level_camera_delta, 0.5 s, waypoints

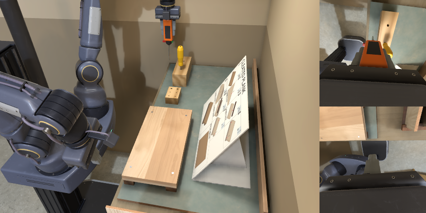R -195 537 480, 7 95 30, -22 31 -93, 0. L 12 538 1267, -1 100 -2, 98 0 -22, 42. Base. Camera 798, -3 61 79, 100 6 0

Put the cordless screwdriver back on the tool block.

R501500500500500500501 L571511536501500500490 B500500500
